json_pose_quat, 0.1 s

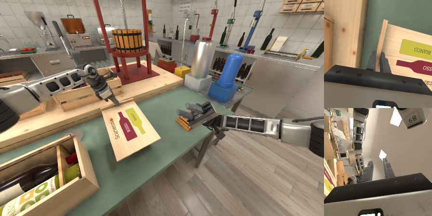R 401 -69 225, -31 77 55, -11 -61 79, 28. L 612 259 92, 21 -30 -93, -84 -55 -1, 11. Base. Camera 126 1 453, 78 1 -63, 1 -100 0
{"right": {"position": [0.401, -0.069, 0.225], "rotation": [0.021, 0.166, -0.442, -0.881], "gripper": 0.028}, "left": {"position": [0.612, 0.259, 0.092], "rotation": [0.084, 0.863, -0.469, 0.168], "gripper": 0.011}, "base": [0.000, 0.000, 0.000]}

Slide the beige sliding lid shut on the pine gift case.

{"right": {"position": [0.400, -0.069, 0.225]}, "left": {"position": [0.606, 0.228, 0.120], "rotation": [0.101, 0.828, -0.527, 0.160], "gripper": 0.000}}
